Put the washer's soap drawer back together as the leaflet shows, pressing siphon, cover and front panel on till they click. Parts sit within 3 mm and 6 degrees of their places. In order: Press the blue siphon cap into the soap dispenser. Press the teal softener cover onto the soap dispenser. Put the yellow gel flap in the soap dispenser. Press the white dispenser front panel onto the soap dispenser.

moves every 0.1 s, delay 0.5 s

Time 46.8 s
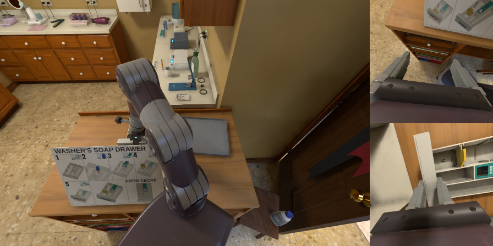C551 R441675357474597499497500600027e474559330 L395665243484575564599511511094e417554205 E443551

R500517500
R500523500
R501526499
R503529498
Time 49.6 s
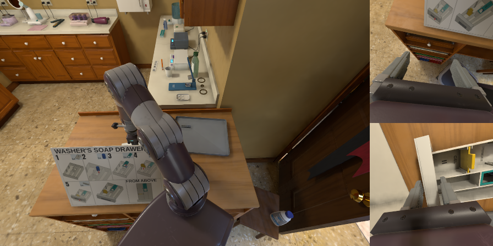C551 R441682358495600501498499600040e465563332 L395665243484575564599511511094e417553205 E443551

hold
hold
R501497499499500501500
R501494499499500504500
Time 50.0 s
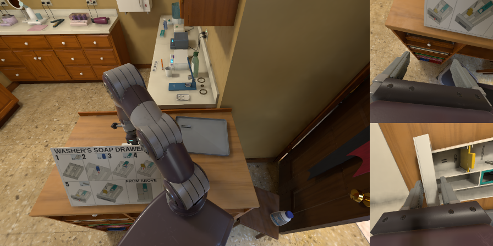C551 R441682358496600502498498600032e464563332 L395665243484575564599511511094e417553205 E443551

R502491500500499507500
R504489500500499509500
R505488499499500510500
R505488499499500511500
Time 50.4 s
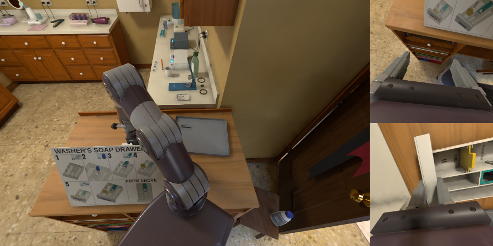C551 R441682358496600501498499600027e465563332 L395665243484575564599511511094e417554205 E443551

R505489500499499511500
R504491500499499509500
R503493500500499507500
R503495499500500504500e506498501
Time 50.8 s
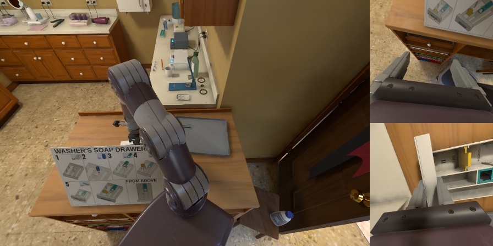C551 R442678358483599501498499600027e471559332 L395665243484575564599511511094e417554205 E443551

R503497499500500502500e503498502
Re501500501
hold
hold
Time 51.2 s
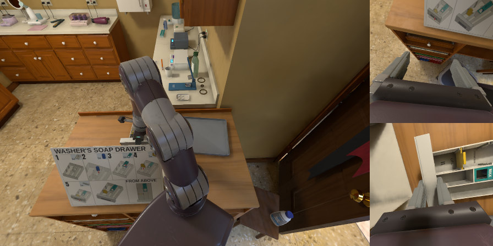C551 R443674358470595500497499600027e477557331 L395665243484575564599511511094e416554205 E443551

hold
R501502499500500501500e502505498 Le505501500
R501506499
R502506499
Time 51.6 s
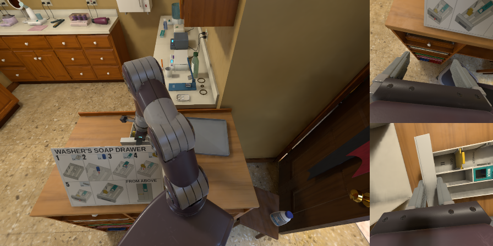C551 R444674358468595499497500600027e478557332 L395666243484575564599511511094e416554205 E443551

R501504500
R501503500
R502502501
R502503501
R501505500
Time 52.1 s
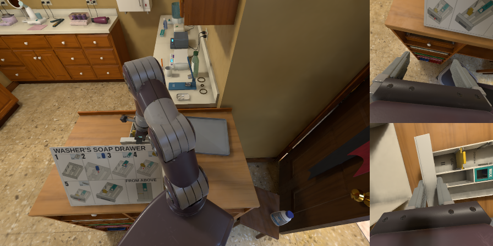C551 R444674358468595499497500600027e478558332 L395664243484575564599511511094e418552205 E443551

hold
R501501499
hold
hold
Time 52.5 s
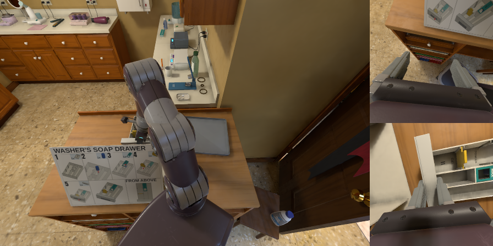C551 R444676358468595499497500600027e478559332 L395664243484575564599511511094e417553205 E443551

R501505499
R501514499
R500521500
R500523500
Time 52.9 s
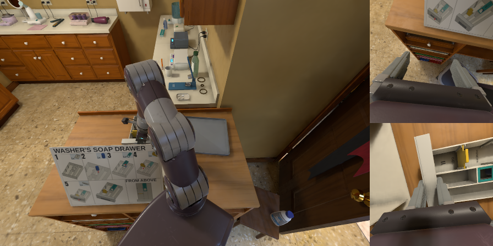C551 R445678358468595499497500600027e478560333 L395664243484575564599511511094e417553205 E443551

R501519500
R501513500
R501512499
R501510499
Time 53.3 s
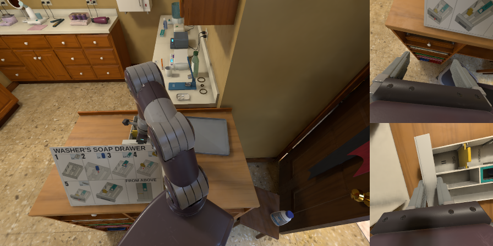C551 R444683358468595499497500600027e477565336 L395664243484575564599511511094e417553205 E443551

R501502499
R502495499
R501493499
R501493499501500500500
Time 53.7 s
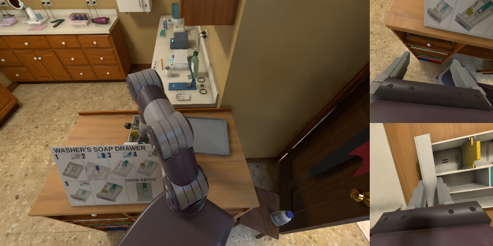C551 R444688360467594500497499600027e476569338 L394664243484575564599511511094e417553207 E443551

hold
R500497500
hold
hold
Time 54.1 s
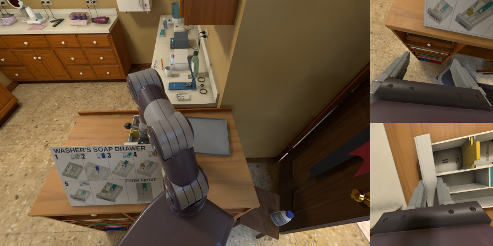C551 R445687358468595498497501600027e476567336 L395664243484575564599511511094e418552205 E443551

hold
R501497500
R501498500
R501501500
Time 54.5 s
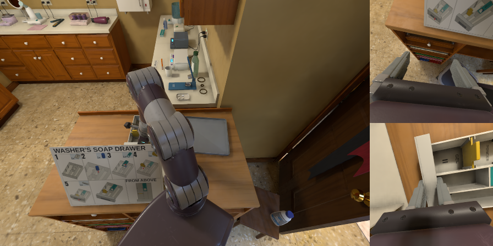C551 R445686358468595498497501600027e476567336 L395664243484575564599511511094e417553205 E443551

R500503500501500500511
hold
hold
hold
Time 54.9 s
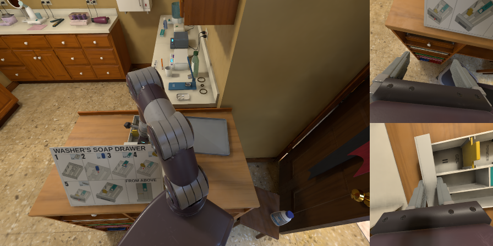C551 R445686358468595498497501600027e476567336 L395664243484575564599511511094e418553205 E443551

R501494499
R501483499
R502471498
R505460495
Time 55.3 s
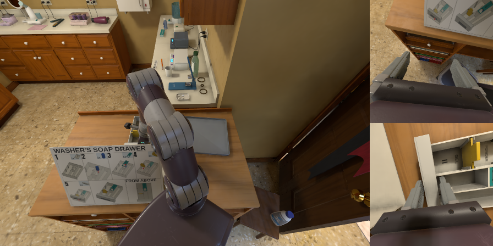C551 R444687358468595499497500600038e476568336 L395664243484575564599511511094e417553205 E443551

R508457492
R510461491
R509468492
R506477494
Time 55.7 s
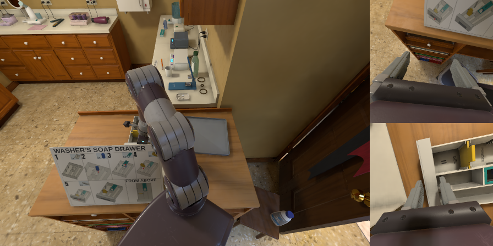C551 R445680358467595500497499600038e478562334 L395664243484575564599511511094e417553205 E443551

R504486496
R503494498
hold
hold
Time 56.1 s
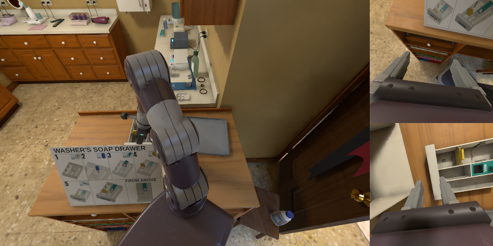C551 R448663356467594500497499600038e484549325 L395664243484575564599511511094e417553206 E443551

hold
hold
hold
hold
